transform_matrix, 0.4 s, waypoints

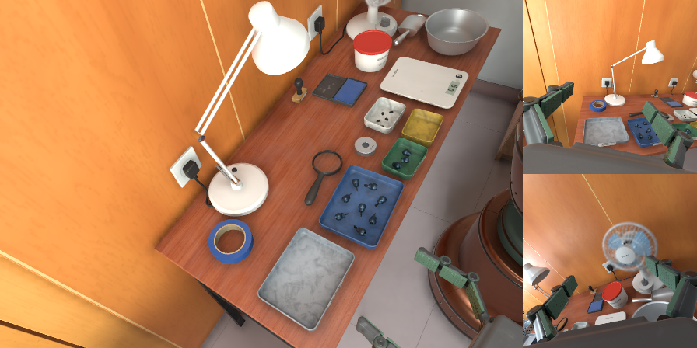R 506 -361 287, 96 26 -7, 22 -92 -31, 138. L 323 585 296, 98 -18 -7, -19 -96 -20, 138. Camera 308 780 837, 44 -40 -81, -81 -56 -16
right matrix: 0.145 0.224 0.964 0.506 -0.284 -0.924 0.258 -0.361 0.948 -0.311 -0.070 0.287; gripper: 0.138
left matrix: 0.032 -0.189 0.981 0.323 -0.207 -0.962 -0.179 0.585 0.978 -0.198 -0.070 0.296; gripper: 0.138

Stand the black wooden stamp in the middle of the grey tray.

right matrix: 0.141 0.226 0.964 0.505 -0.284 -0.924 0.258 -0.360 0.949 -0.310 -0.066 0.303
left matrix: 0.028 -0.188 0.982 0.321 -0.207 -0.962 -0.179 0.585 0.978 -0.198 -0.066 0.311
